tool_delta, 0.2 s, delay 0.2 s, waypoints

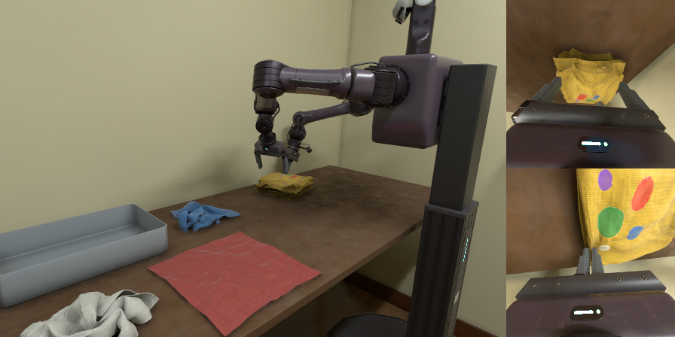R 166 425 1588, -29 93 -22, -49 -34 -80, 4. L 89 336 1346, 20 93 32, -85 0 52, 110. Base. Camera 1271, 0 25 97, 100 -2 0

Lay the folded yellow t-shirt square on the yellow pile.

R501495498500500500496 L500501500501500501500 B501500500
